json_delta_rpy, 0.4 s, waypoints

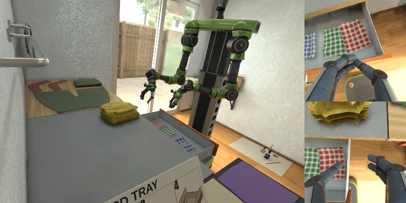R 546 -214 897, 41 -3 -91, 4 -100 5, 60, tips 0 -39 146, 12 38 147, -12 38 147. L 376 -64 865, 54 -4 -84, -35 -92 -18, 0, tips 0 4 145, 12 -5 146, -12 -5 146. Base. Camera 1382 752 1382, -64 -67 -36, -75 65 12

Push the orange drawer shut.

{"right": {"position": {"x": -24.8, "y": -41.5, "z": -0.3}, "rotation": {"roll": -2.3, "pitch": -3.8, "yaw": 3.5}, "grip": 0.48, "thumb": {"thumb_x": 0.0, "thumb_y": -0.3, "thumb_z": 0.0}, "index": {"index_x": 0.0, "index_y": 0.1, "index_z": -0.1}, "middle": {"middle_x": 0.0, "middle_y": 0.4, "middle_z": 0.0}}, "left": {"position": {"x": -32.4, "y": 21.2, "z": -25.4}, "rotation": {"roll": 5.7, "pitch": -6.9, "yaw": -8.2}, "thumb": {"thumb_x": 0.0, "thumb_y": -12.8, "thumb_z": -7.3}, "index": {"index_x": 0.0, "index_y": 9.8, "index_z": -4.8}, "middle": {"middle_x": 0.0, "middle_y": 10.5, "middle_z": -4.6}}}
